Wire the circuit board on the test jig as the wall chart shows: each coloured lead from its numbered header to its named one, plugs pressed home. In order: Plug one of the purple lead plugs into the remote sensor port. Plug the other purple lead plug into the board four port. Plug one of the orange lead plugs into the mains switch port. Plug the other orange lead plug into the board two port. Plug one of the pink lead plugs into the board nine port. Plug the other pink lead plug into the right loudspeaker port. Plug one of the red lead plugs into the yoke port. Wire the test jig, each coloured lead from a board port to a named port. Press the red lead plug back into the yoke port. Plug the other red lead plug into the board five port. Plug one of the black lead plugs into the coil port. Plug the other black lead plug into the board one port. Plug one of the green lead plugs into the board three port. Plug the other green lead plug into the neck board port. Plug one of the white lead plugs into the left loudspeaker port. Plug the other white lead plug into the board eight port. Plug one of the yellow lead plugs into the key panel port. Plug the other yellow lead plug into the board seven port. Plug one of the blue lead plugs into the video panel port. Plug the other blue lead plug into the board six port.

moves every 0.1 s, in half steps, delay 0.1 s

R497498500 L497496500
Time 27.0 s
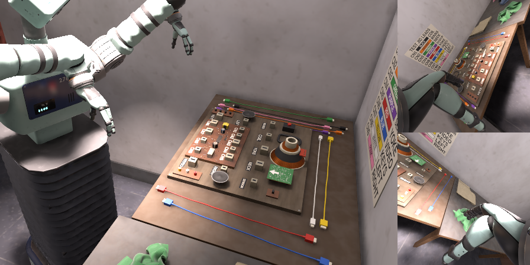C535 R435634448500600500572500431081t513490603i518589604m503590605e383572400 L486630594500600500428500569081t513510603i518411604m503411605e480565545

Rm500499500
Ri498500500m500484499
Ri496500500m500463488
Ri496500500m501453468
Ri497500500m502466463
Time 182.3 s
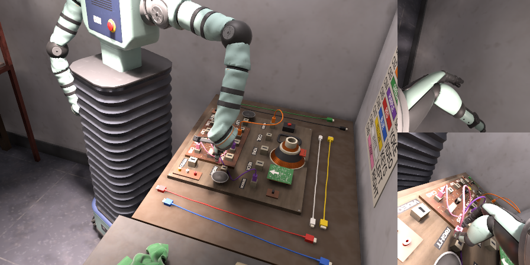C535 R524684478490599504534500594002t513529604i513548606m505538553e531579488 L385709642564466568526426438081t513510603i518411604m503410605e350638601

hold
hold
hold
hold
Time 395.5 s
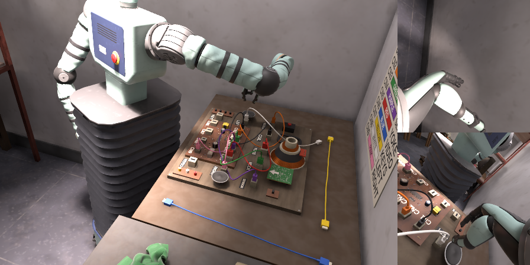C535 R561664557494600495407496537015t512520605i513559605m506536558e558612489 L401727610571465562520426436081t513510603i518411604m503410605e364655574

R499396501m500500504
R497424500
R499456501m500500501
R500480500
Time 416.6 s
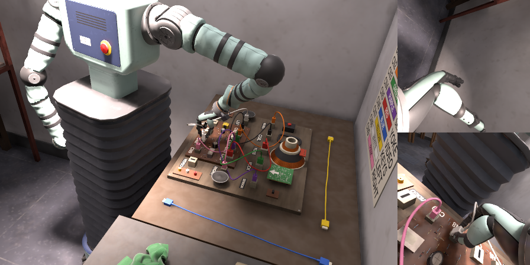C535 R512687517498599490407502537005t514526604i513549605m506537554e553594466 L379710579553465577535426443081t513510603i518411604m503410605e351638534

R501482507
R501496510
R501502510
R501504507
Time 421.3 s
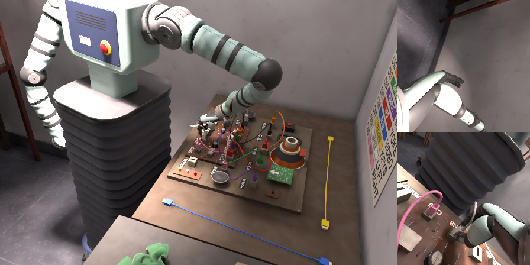C535 R513690519489599499409490539003t512527603i514548605m506537553e551597463 L379710579553465577535426443081t513510603i518411604m503410605e351638534

hold
hold
hold
R500504503i504474487
R499500501t503518494i503482492m499500501
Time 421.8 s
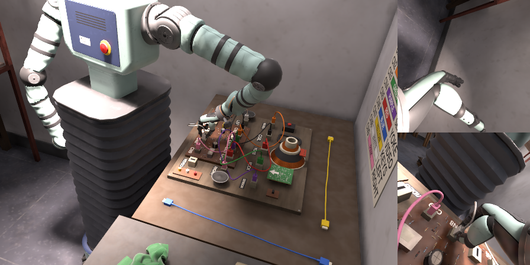C535 R513690519490599501408490539003t511527603i514548605m506537553e551597463 L379710579553465577535426443081t513510603i518411604m503410605e351638534

R499500501t502503499i500498498m500498503
R500496503t501491501i499512500m500498506
R506484506t501489501i499514500m500500507
R511466509t501489501i499514500
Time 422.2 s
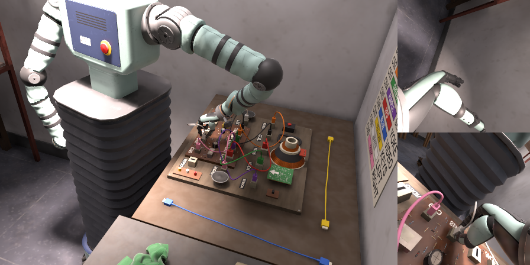C535 R513689519489599501408490538009t512523604i513554605m506535558e551596463 L379710579553465577535426443081t513510603i518411604m503410605e351638534

R528442509t500495500i500506500
R545420506i500501500m500500502
R551410498
R552404494i500499500
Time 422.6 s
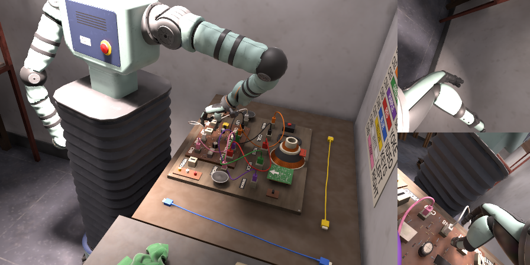C535 R521675520490599501408490538021t512516604i512563605m506536562e553582461 L379710579553465577535426443081t513510603i518411604m503410605e351638534

R545398495
R538396499
R545410512
R555432525
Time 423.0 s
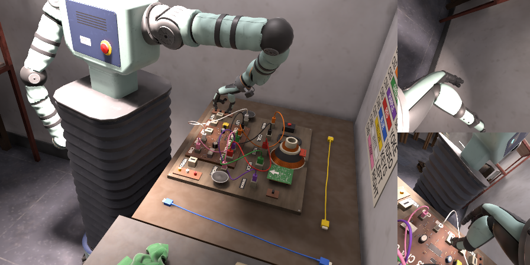C535 R531653518490600501408491538021t512516604i512563605m506536562e551563459 L379710579553465577535426443081t513510603i518411604m503410605e351638534

R551460526
R535486519
R518496510
hold
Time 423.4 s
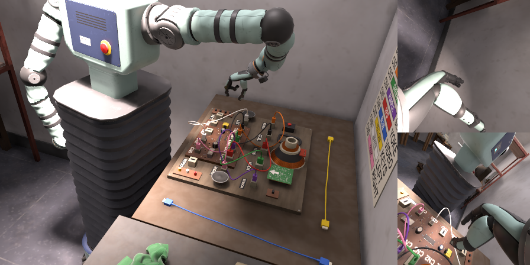C535 R540647523489599500408490538021t512516604i512563605m506536562e551564460 L379710579553465577535426443081t513510603i518411604m503410605e351638534

hold
hold
hold
B501500500
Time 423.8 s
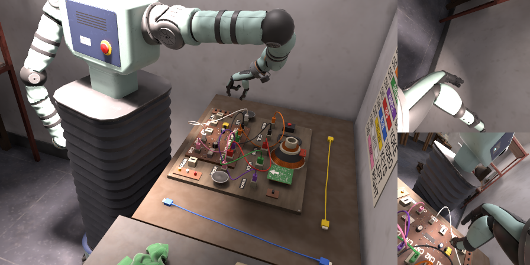C535 R540647523490599501408490538021t512516604i512563605m506536562e552564460 L379710579553465577535426443081t513510603i518411604m503410605e351638534

B509502500
B524505501
B536507501
B541508500
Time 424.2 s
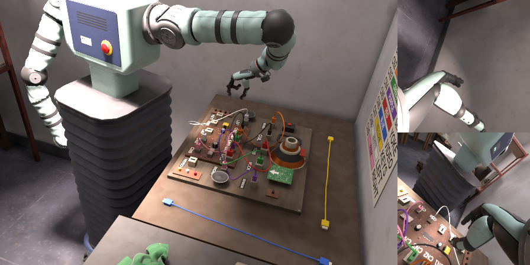C535 R542646527490599501408490538021t512516604i512563605m506536562e556564469 L381709584553464577535426442081t513510603i518411604m503410605e355638543

B538508500
B526506500
L493498490500500500500
hold
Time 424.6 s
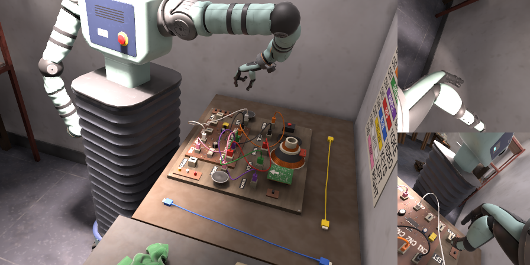C535 R550647545489599499408490538021t512516604i512563605m506536562e560564480 L388710601553466578535425444081t513510603i518411604m503410605e359638553

L492496483
hold
hold
hold
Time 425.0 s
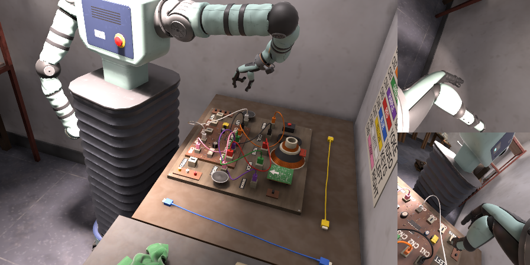C535 R547646540490599501408490538021t512516604i512563605m506536562e560564480 L386709597553465577535426443081t513510603i518411604m503410605e359638553

hold
hold
hold
hold
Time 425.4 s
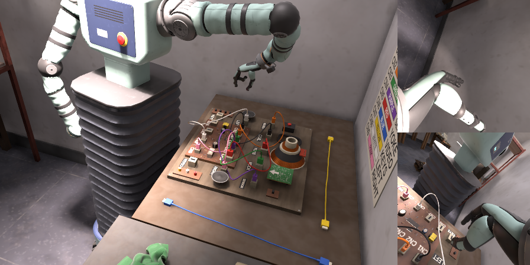C535 R549647543489599500408490538021t512516604i512563605m506536562e560564480 L387710599553466578535426443081t513510603i518411604m503410605e359638553

hold
R500496503 L500504503
Re497500500 L501514504e500514500
R500496506e494502500 L500522503e496522499
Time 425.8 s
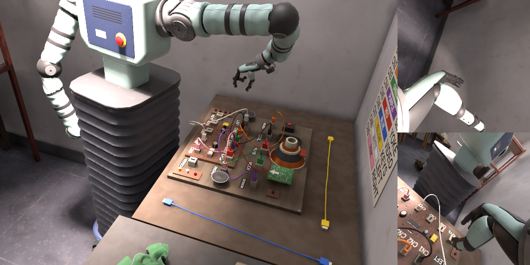C535 R548646542490599501408490538021t512516604i512563605m506536562e559563480 L387710598553465578535426443081t513510603i518411604m503410605e360640553

Re493502501 L499526501e496528499
Re492500500 L497528500e499530501
Re490502501 L499534501e500534503
Re489500503 L499536501e500536503
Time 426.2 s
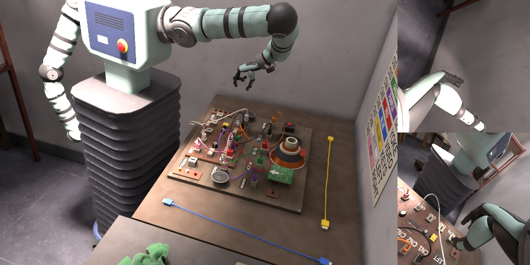C535 R548646542490599500408490538021t512516604i512563605m506536562e558564480 L387717598553466578535426443081t513510603i518411604m503410605e360647554

Re487500504 L499532501e499534501
Re489500503 L500530503e501530501
R500498503e490502504 L500526503e503526503
Re493502504 L500518500e500518503
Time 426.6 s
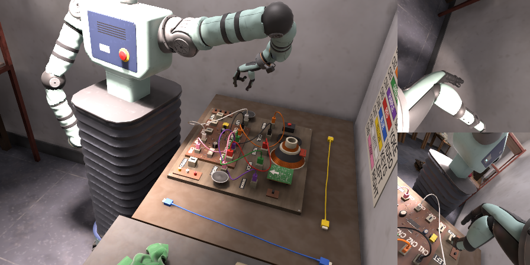C535 R548646542490599500408491538021t512516604i512563605m506536562e555564481 L387725598553466578535426443081t513510603i518411604m503410605e360654554

R499500501 L500510500e501512501
L500502503
hold
hold
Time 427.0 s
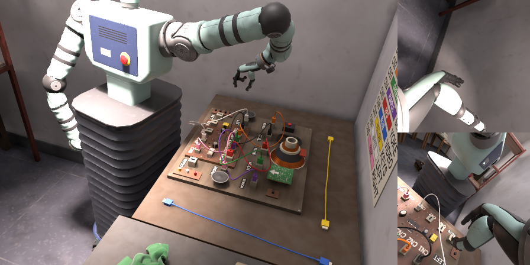C535 R548647542490599500408490538021t512516604i512563605m506536562e554564481 L387727599553466578535426443081t513510603i518411604m503410605e360656554

hold
R504488493501492499500
R510480479504482499500
R520478458509466497500
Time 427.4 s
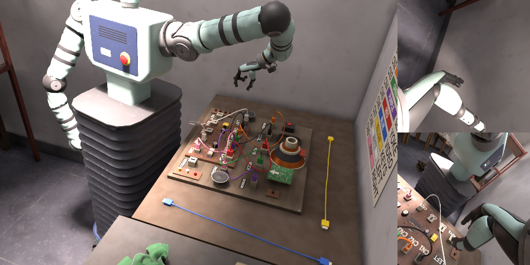C535 R550645540490600502406490532021t512516604i512563605m506536562e553562481 L387727599553466578535426443081t513510603i518411604m503410605e360656555

R529482438513450496500
R536486423514440495500
R542490417514438497500
R544494416514436500500
